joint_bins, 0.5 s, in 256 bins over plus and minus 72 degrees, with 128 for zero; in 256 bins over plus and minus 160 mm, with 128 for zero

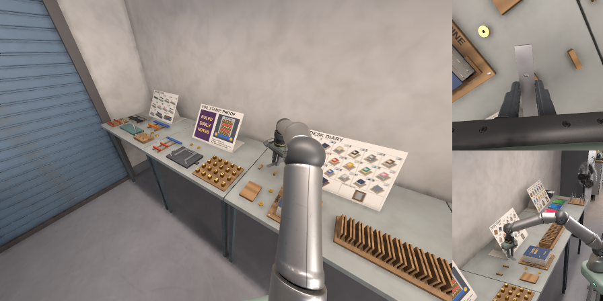R joints 23 44 2 64 -2 71 51, 641 -242 121, 1 -1 -100, 95 30 0, 21. Torso joints 474. Base. Head -9 34. Camera 20 137 654, 82 -12 -56, -15 -99 0

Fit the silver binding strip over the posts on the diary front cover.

140 94 138 186 125 105 90 0 128 128 128 128 128 128
